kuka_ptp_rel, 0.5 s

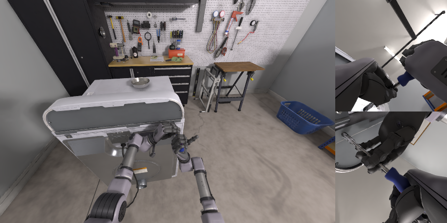R joints 29 -7 61 162 -83 91, 577 -88 969, 14 -42 90, 1 91 42, 26, tips 12 -9 124, 20 31 87, 5 33 87, -10 31 82, -25 30 77. L joints 49 -4 41 123 -79 -98, 647 -57 904, 18 -98 -2, 0 2 -100, 0, tips 15 -44 124, 21 -51 126, 5 -45 123, -11 -49 121, -29 -54 109. Torso joints 262. Base. Head 0 40. Camera 244 -1 1385, 77 0 -64, 0 -100 0

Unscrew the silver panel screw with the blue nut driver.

R: PTP_REL {A1 -0.18, A2 0.23, A3 -0.57, A4 0.20, A5 -0.74, A6 -0.10}
R: GRIP(24.9)
R: SET_index({index_x -0.2, index_y 0.1, index_z -6.0})
R: SET_middle({middle_x 0.0, middle_y -2.9, middle_z -10.0})
R: SET_ring({ring_x 0.3, ring_y -2.9, ring_z -12.0})
R: SET_little({little_x 0.3, little_y -3.0, little_z -10.1})
L: PTP_REL {A1 -0.11, A2 -0.01, A3 0.18, A4 -0.02, A5 0.05, A6 0.07}
L: GRIP(0.2)
